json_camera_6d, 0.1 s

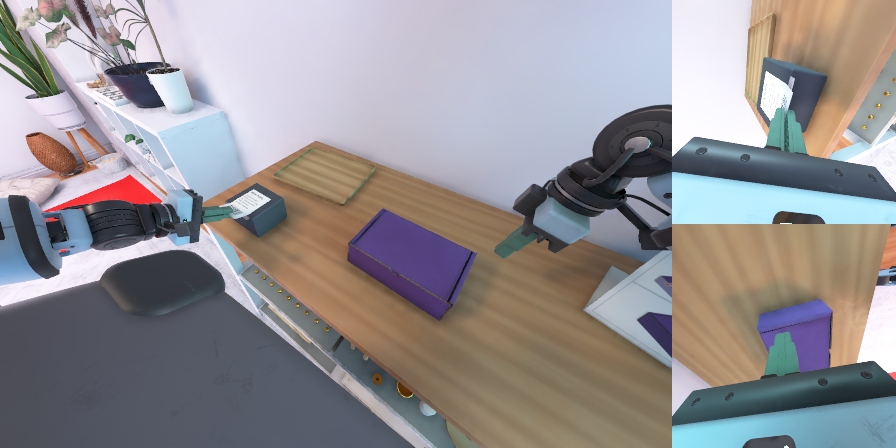R 296 44 393, -17 63 75, -62 52 -58, 0. L -276 -29 565, 54 -15 83, -30 89 35, 2. Base. Head 34 46. Camera 473, 0 -70 -72
{"right": {"position": [0.296, 0.044, 0.393], "rotation": [0.761, 0.573, -0.304, -0.625, 0.521, -0.581], "gripper": 0.000}, "left": {"position": [-0.276, -0.029, 0.565], "rotation": [0.790, 0.436, -0.432, -0.296, 0.887, 0.355], "gripper": 0.002}, "base": [0.000, 0.000, 0.000], "head": [0.600, 0.801]}

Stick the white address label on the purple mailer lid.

{"right": {"position": [0.296, 0.043, 0.394], "rotation": [0.761, 0.573, -0.305, -0.625, 0.521, -0.581], "gripper": 0.000}, "left": {"position": [-0.277, -0.025, 0.569], "rotation": [0.792, 0.429, -0.434, -0.300, 0.893, 0.335], "gripper": 0.000}, "base": [0.000, 0.000, 0.000], "head": [0.598, 0.800]}
